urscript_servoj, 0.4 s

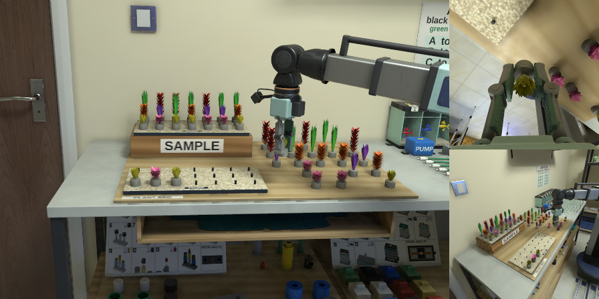R joints 37 96 89 93 0 -96 8, 557 -387 124, 0 0 -100, -70 -71 0, 26. Torso joints 658. Base. Camera 836 690 445, -11 -95 -29, -99 11 3
servoj([0.6506, 1.6696, 0.089, 0.093, -0.0045, -1.6713, 0.1310])
rq_move(187)
set_torso([0.658])
set_base([0.000, 0.000, 0.0000])

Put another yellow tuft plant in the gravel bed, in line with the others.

servoj([0.5493, 1.6477, 0.139, 0.143, -0.0006, -1.6458, 0.2321])
rq_move(202)
